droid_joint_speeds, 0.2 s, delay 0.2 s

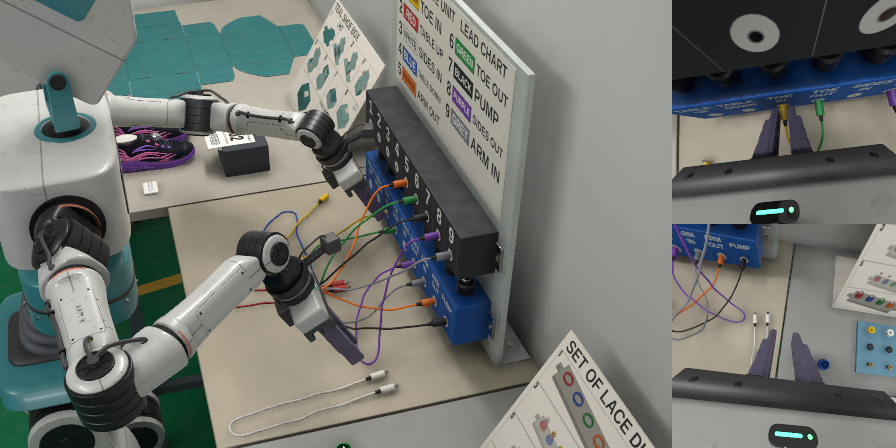R joints 128 88 -120 128 -104 73 -137, 451 -378 1021, 50 -1 -87, -2 -100 0, 26. L joints 67 20 -65 78 42 -81 49, 659 108 922, 50 -1 -86, -2 -100 0, 14. Torso joints 382. Base. Camera 144 -1413 2047, 22 78 -58, 96 -28 -2

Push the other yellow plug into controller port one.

[0.01, 0.01, 0.01, 0.01, 0.00, 0.01, 0.00, 0.79, 0.00, 0.01, 0.00, 0.02, 0.00, 0.00, 0.01, 0.80, 0.000, 0.000, 0.000, 0.00]
